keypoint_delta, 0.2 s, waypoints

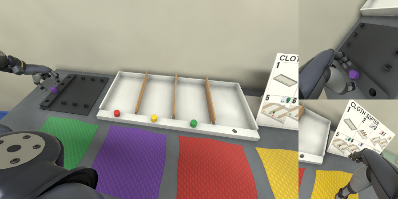R 461 331 194, 0 100 0, 53 0 85, 96, tips 15 -12 123, 21 106 124, 4 106 125, -13 107 122, -28 104 102. L -494 456 538, 0 100 0, -52 0 -85, 42, tips 15 -18 124, 24 -76 125, 7 -76 125, -10 -40 66, -22 -39 60. Base. Head 32 46. Camera 519, 0 72 70, 100 0 0

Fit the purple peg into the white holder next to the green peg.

R500500501 L500520500501501505497501497t500499500i500501500m500501500r500499499l500500500 E499500
